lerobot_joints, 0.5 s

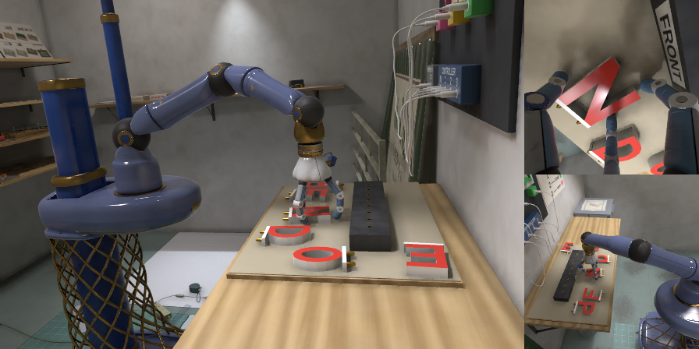R joints -15 61 -51 69 47 70 19, 631 -105 31, -1 0 -100, 58 -81 -1, 95, tips 0 -76 147, 47 27 147, -33 19 147. Torso joints 528. Base. Camera 834 -1046 379, -32 92 -24, 95 31 -9
{"j1.pos": -15.3, "j2.pos": 61.3, "j3.pos": -51.1, "j4.pos": 69.3, "j5.pos": 46.8, "j6.pos": 70.2, "j7.pos": 18.6, "grip.pos": 67, "thumb_x.pos": 0.0, "thumb_y.pos": -75.5, "thumb_z.pos": 146.9, "index_x.pos": 46.7, "index_y.pos": 27.0, "index_z.pos": 146.8, "middle_x.pos": -32.7, "middle_y.pos": 18.9, "middle_z.pos": 146.7, "t1.pos": 528.4, "forward.pos": 0.0, "left.pos": 0.0, "turn_left.pos": 0.0}

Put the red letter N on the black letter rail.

{"j1.pos": -15.4, "j2.pos": 61.2, "j3.pos": -51.1, "j4.pos": 69.6, "j5.pos": 46.8, "j6.pos": 70.0, "j7.pos": 18.4, "grip.pos": 44, "thumb_x.pos": 0.0, "thumb_y.pos": -62.1, "thumb_z.pos": 147.2, "index_x.pos": 38.7, "index_y.pos": 22.0, "index_z.pos": 146.8, "middle_x.pos": -22.7, "middle_y.pos": 12.9, "middle_z.pos": 146.7, "t1.pos": 528.4, "forward.pos": 0.0, "left.pos": 0.0, "turn_left.pos": 0.0}
